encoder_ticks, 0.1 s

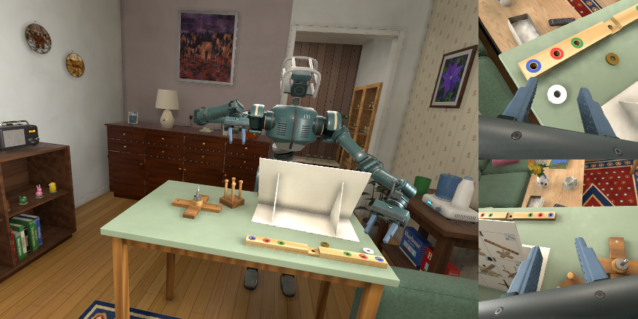R joints 73 79 -57 133 -113 65 43, 465 -267 1093, 74 20 -64, 25 -97 -1, 44. L joints 51 30 -31 50 -103 62 -54, 676 278 851, 49 -52 -70, -72 -69 0, 54. Torso joints 385. Base. Camera 1486 -140 1264, -97 -10 -24, -13 99 9
2879,2951,1405,3562,763,2790,2535,44,2626,2392,1700,2618,879,2749,1434,54,385,0,0,2048

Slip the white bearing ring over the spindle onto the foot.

2879,2951,1404,3562,763,2790,2536,44,2631,2372,1695,2586,877,2731,1418,54,385,0,0,2048
